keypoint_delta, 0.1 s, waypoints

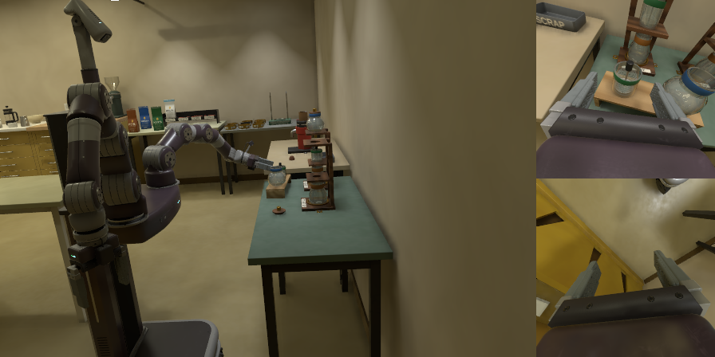R -412 453 777, 0 100 0, 56 0 83, 94. L -25 489 1969, 94 34 -4, -4 -1 -100, 94. Base. Camera 1303, -2 27 96, 100 8 0

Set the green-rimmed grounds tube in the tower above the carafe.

R500500500500500499500500500 L513507498 B500500500
